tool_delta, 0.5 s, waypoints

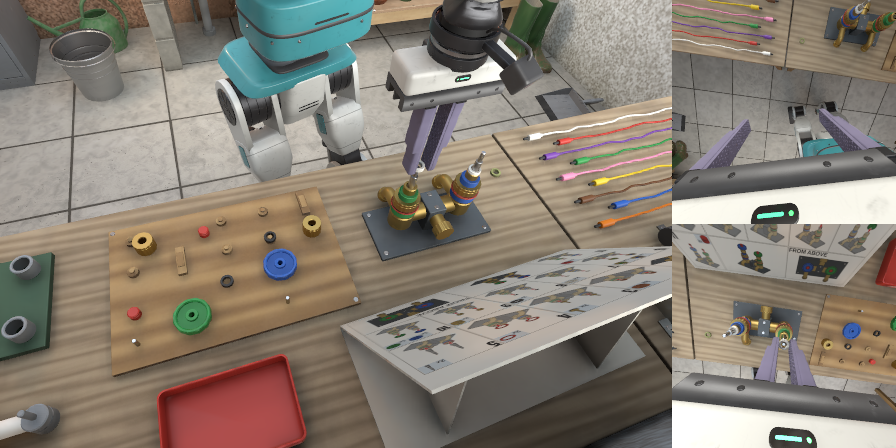R 141 404 383, 0 100 0, -95 0 -32, 19. L 321 251 745, 0 100 0, -82 0 -57, 128. Base. Camera 1429, 5 83 56, 100 -6 0

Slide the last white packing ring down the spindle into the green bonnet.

R500500525500500501481 L500500500 B500500500
